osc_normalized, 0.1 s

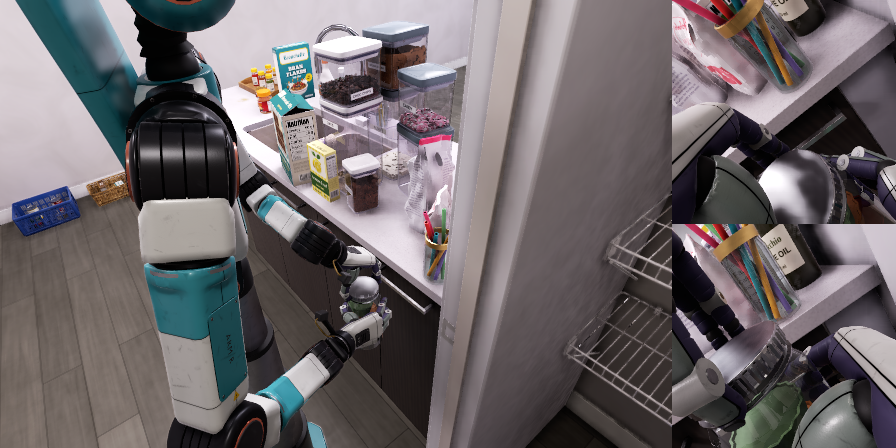R 290 20 901, 27 91 -31, 96 -28 0, 79, tips 14 3 123, 20 100 120, 4 93 123, -13 95 120, -28 92 103. L 289 20 966, 0 1 -100, -95 -32 -1, 76, tips 15 -1 122, 23 -92 122, 6 -91 123, -8 -31 78, -18 -32 70. Camera 72 -610 1650, 21 78 -59, 94 -32 -9

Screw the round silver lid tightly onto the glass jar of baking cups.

[0.000, 0.000, 0.000, 0.000, 0.000, 0.000, -0.37, 0.000, 0.000, 0.000, 0.000, 0.000, 0.000, 0.000, 0.000, 0.000, 0.000, 0.000, 0.000, 0.000, 0.000, 0.000, 0.000, 0.000, 0.000, 0.000, 0.000, 0.000, -0.25, 0.000, 0.000, 0.000, 0.000, 0.014, 0.002, 0.000, 0.011, 0.000, 0.000, 0.000, 0.000, 0.000, 0.000, 0.000]
